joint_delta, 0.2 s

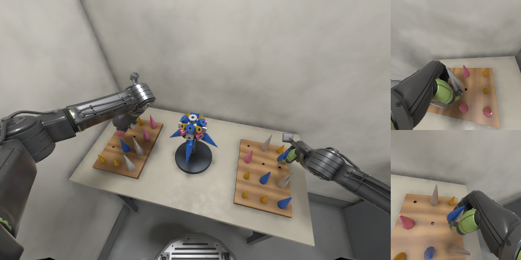R joints 6 65 -34 119 18 -64 97, 423 -336 828, 16 24 -96, 78 -63 -3, 12, tips 15 28 124, 16 65 125, 7 45 63, -10 42 56, -22 42 51. L joints 69 30 -86 77 45 -102 158, 565 267 864, 31 0 -95, 23 -97 8, 11, tips 15 -29 124, 15 -66 125, 6 -45 63, -10 -42 56, -22 -42 51. Torso joints 456. Base. Head 0 52. Camera 99 -2 1417, 61 0 -79, 0 -100 0

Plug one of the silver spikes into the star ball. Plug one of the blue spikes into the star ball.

R517480530525546475540488t501513497i502487496m500500500r500502499l501499500 L500563546599556538442489t501488497i502512496m500500500r500500500l501501500 B500500500 E499500
